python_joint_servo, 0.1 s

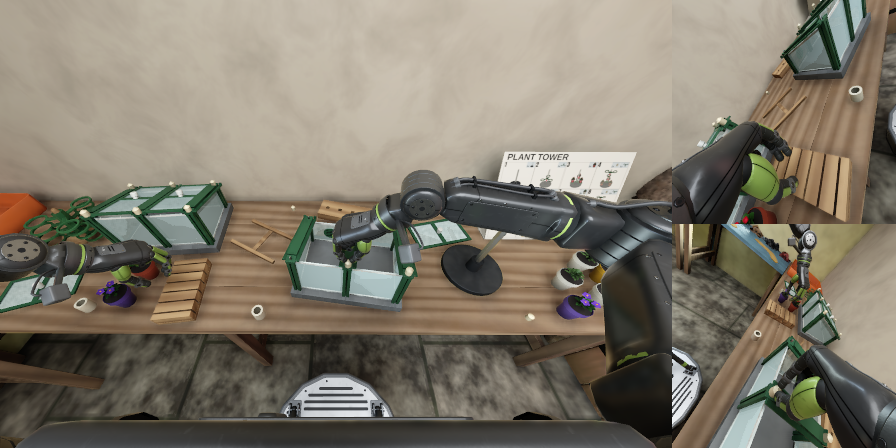R joints 81 43 -87 119 88 -52 -7, 375 -28 213, 1 2 -100, 14 99 3, 0, tips 14 39 123, 16 57 125, 6 44 70, -10 41 62, -22 39 56. L joints 84 97 -104 102 117 -43 -53, 367 451 142, 0 0 -100, -76 65 0, 29, tips 15 -25 124, 24 -69 126, 6 -69 125, -10 -40 66, -21 -39 60. Torso joints 442. Base. Head 0 49. Camera 97 2 649, 66 0 -75, 0 -100 0
right.servo_j([1.420, 0.744, -1.519, 2.073, 1.529, -0.911, -0.129])
right.gripper.move(0.000)
right.move_thumb(0.014, 0.039, 0.123)
right.move_index(0.016, 0.057, 0.125)
right.move_middle(0.006, 0.044, 0.070)
right.move_ring(-0.010, 0.041, 0.062)
right.move_little(-0.022, 0.039, 0.056)
left.servo_j([1.458, 1.686, -1.807, 1.776, 2.041, -0.747, -0.920])
left.gripper.move(0.029)
left.move_thumb(0.015, -0.025, 0.124)
left.move_index(0.024, -0.069, 0.126)
left.move_middle(0.006, -0.069, 0.125)
left.move_ring(-0.010, -0.040, 0.066)
left.move_little(-0.021, -0.039, 0.060)
torso.move(0.442)
base.move(0.000, 0.000, 0.000)
head.move(-0.001, 0.851)

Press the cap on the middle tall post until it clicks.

right.servo_j([1.419, 0.740, -1.523, 2.071, 1.529, -0.923, -0.125])
right.move_thumb(0.015, 0.044, 0.122)
right.move_index(0.017, 0.050, 0.123)
left.servo_j([1.458, 1.686, -1.806, 1.776, 2.040, -0.749, -0.918])
left.move_thumb(0.015, -0.025, 0.125)
left.move_ring(-0.010, -0.039, 0.066)
